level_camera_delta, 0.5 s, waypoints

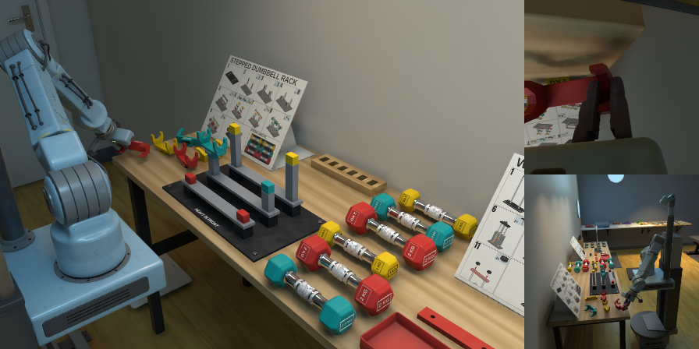R -486 694 1527, 22 78 58, -92 -2 39, 11. Base. Camera 745, -1 47 88, 100 2 0

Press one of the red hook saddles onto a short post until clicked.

R565416428472510529489 B500500500
